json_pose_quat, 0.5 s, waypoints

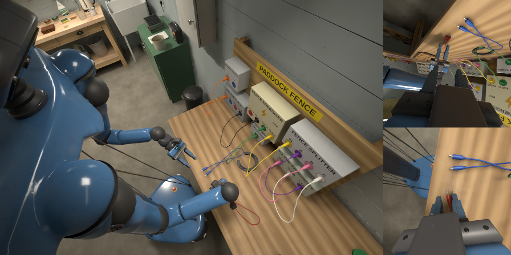R 362 -157 57, -14 42 -90, 94 34 1, 25. L 308 -22 186, 41 -71 -57, 87 50 0, 42. Base. Camera 280 -389 1024, 12 55 -83, 90 -42 -15
{"right": {"position": [0.362, -0.157, 0.057], "rotation": [0.181, -0.558, -0.799, -0.134], "gripper": 0.025}, "left": {"position": [0.308, -0.022, 0.186], "rotation": [0.400, 0.444, 0.768, -0.232], "gripper": 0.042}, "base": [0.000, 0.000, 0.000]}

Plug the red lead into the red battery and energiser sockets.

{"right": {"position": [0.345, -0.134, 0.023], "rotation": [0.211, -0.549, -0.796, -0.144]}, "left": {"position": [0.307, -0.021, 0.186]}}
